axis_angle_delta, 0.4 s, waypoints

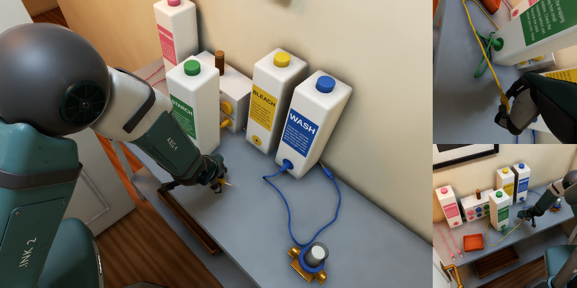R 450 280 51, 28 -25 -93, 40 91 -13, 4, tips 18 33 106, 18 58 108, 6 45 63. Base. Camera 334 -94 760, 16 58 -80, 96 -27 -1

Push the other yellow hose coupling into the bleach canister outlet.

position: 3.3 2.5 -1.0; rotation: -0.53 -0.09 0.84 27.8; gripper: 0.0; thumb: 0.1 1.1 -0.6; index: 0.2 -1.2 -0.6; middle: 0.0 0.0 0.0
base: 0.0 0.0 0.0
